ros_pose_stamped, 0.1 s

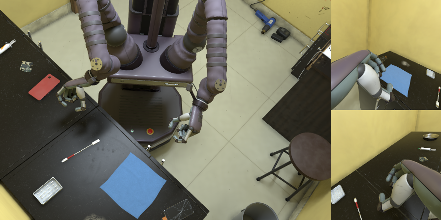R 468 -357 133, 66 -19 -73, -34 -94 -7, 22, tips 15 13 125, 16 65 122, 6 35 79, -9 32 69, -23 32 62. L 581 46 177, 25 -71 -65, -97 -20 -16, 22, tips 15 -13 125, 16 -65 122, 7 -35 79, -9 -32 70, -22 -32 62. Camera 1081 -173 1282, -47 16 -87, 4 99 16
right_pose: {position: {x: 0.4680, y: -0.3567, z: 0.1335}, orientation: {x: 0.912, y: -0.176, z: 0.369, w: 0.032}}
right_gripper: {position: 0.0221}
right_thumb: {thumb_x: 0.0153, thumb_y: 0.0133, thumb_z: 0.1251}
right_index: {index_x: 0.0157, index_y: 0.0654, index_z: 0.1216}
right_middle: {middle_x: 0.0063, middle_y: 0.0353, middle_z: 0.0791}
right_ring: {ring_x: -0.0089, ring_y: 0.0323, ring_z: 0.0692}
right_little: {little_x: -0.0226, little_y: 0.0321, little_z: 0.0622}
left_pose: {position: {x: 0.5809, y: 0.0461, z: 0.1770}, orientation: {x: 0.683, y: -0.599, z: 0.365, w: 0.203}}
left_gripper: {position: 0.0224}
left_thumb: {thumb_x: 0.0153, thumb_y: -0.0129, thumb_z: 0.1250}
left_index: {index_x: 0.0157, index_y: -0.0655, index_z: 0.1216}
left_middle: {middle_x: 0.0066, middle_y: -0.0351, middle_z: 0.0788}
left_ring: {ring_x: -0.0089, ring_y: -0.0320, ring_z: 0.0698}
left_little: {little_x: -0.0221, little_y: -0.0320, little_z: 0.0623}

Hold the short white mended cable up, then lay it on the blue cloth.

right_pose: {position: {x: 0.4985, y: -0.3215, z: 0.1220}, orientation: {x: 0.908, y: -0.264, z: 0.319, w: 0.055}}
right_gripper: {position: 0.0216}
right_thumb: {thumb_x: 0.0149, thumb_y: 0.0150, thumb_z: 0.1218}
right_index: {index_x: 0.0151, index_y: 0.0669, index_z: 0.1227}
right_middle: {middle_x: 0.0062, middle_y: 0.0352, middle_z: 0.0794}
right_ring: {ring_x: -0.0089, ring_y: 0.0323, ring_z: 0.0695}
right_little: {little_x: -0.0226, little_y: 0.0323, little_z: 0.0620}
left_pose: {position: {x: 0.6035, y: 0.0281, z: 0.1631}, orientation: {x: 0.640, y: -0.659, z: 0.356, w: 0.171}}
left_gripper: {position: 0.0214}
left_thumb: {thumb_x: 0.0149, thumb_y: -0.0147, thumb_z: 0.1218}
left_index: {index_x: 0.0152, index_y: -0.0670, index_z: 0.1227}
left_middle: {middle_x: 0.0066, middle_y: -0.0351, middle_z: 0.0807}
left_ring: {ring_x: -0.0081, ring_y: -0.0320, ring_z: 0.0703}
left_little: {little_x: -0.0221, little_y: -0.0322, little_z: 0.0629}
